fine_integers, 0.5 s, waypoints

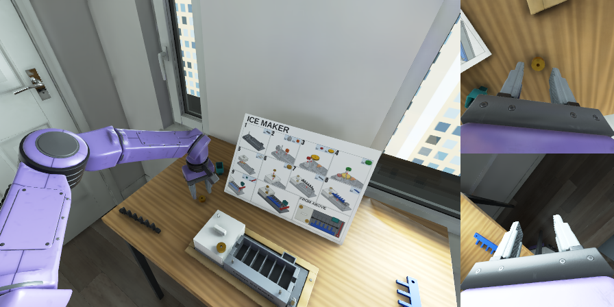R 309 -549 232, 23 -30 -93, -78 -62 0, 56. L 586 304 46, 0 0 -100, -74 67 0, 46. Base. Camera 131 29 640, 73 27 -63, 34 -94 0
30870,-54893,23198,26371,-12747,5124,5589,58601,30432,4568,12699,-28718,-23,4583,0,0,0

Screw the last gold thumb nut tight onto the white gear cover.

30822,-54901,23204,26372,-12750,5124,5589,58296,30183,1357,12864,-28679,73,4583,1,0,2
